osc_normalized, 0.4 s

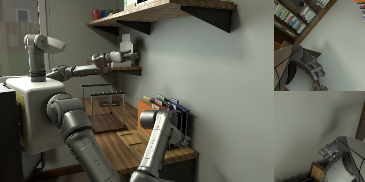R 539 -404 214, 86 49 -18, 23 -66 -71, 104, tips 9 -10 133, 25 112 135, 7 113 135, -11 113 131. L 643 28 532, 89 -40 22, 42 91 -4, 21, tips 15 -32 134, 25 -69 135, 7 -70 135, -11 -44 71. Base. Camera -285 -1010 619, 66 72 -22, 74 -67 2

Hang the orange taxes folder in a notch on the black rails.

[-0.001, -0.002, 0.000, 0.000, 0.000, 0.000, -1.00, 0.000, 0.000, 0.000, 0.000, 0.000, 0.000, 0.000, 0.000, 0.000, 0.000, 0.000, 0.000, 0.073, -0.328, -0.123, -0.422, 0.730, -0.068, 0.59, 0.000, 0.000, 0.000, 0.000, 0.000, 0.000, 0.000, 0.000, 0.000, 0.000, 0.000, 0.000, 0.000, 0.000, 0.000]
